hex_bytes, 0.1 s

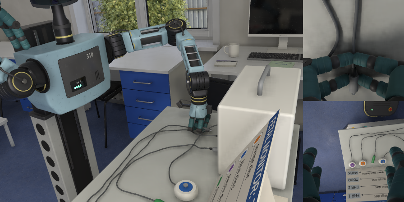R -341 106 549, 0 100 0, 56 0 83, 112, tips 19 -66 131, 19 66 131, -19 66 131, -19 -66 131. L 133 587 939, -2 100 1, 46 0 89, 0, tips 19 5 108, 19 -6 108, -19 -12 108, -19 13 108. Base. Camera 1379, -4 42 91, 99 10 0

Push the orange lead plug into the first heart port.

8008008008008008000008008008008008008008008008008008008008008017B4800800800FFF800800800800800800800800800800800800800800800
